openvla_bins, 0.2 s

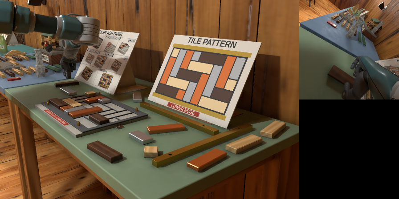R -419 -107 1567, 0 95 31, -44 -28 85, 28, tips 16 17 107, 16 77 107, 7 44 74, -10 40 66, -22 39 60. Base. Camera 1232, -2 -96 -29

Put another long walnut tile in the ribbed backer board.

128 130 129 128 128 128 76 128 128 128 128 128 128 128 128 128 128 128 128 128 128 128 128 128 128
